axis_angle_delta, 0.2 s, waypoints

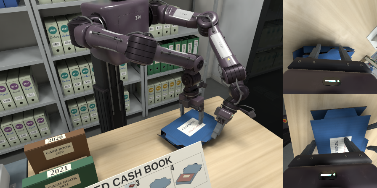R 455 53 49, 12 -1 -99, 99 -11 12, 96. L 596 30 44, -10 -44 -89, 10 -90 43, 61. Base. Camera 821 -669 693, -58 61 -54, 74 68 -3

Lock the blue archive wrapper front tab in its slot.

right position: -0.5 0.0 -0.2; rotation: 0.01 0.18 -0.98 0.5; gripper: 9.6
left position: -1.0 -0.2 0.2; rotation: 0.80 0.58 0.16 6.2; gripper: 6.1
base: 0.0 0.0 0.0
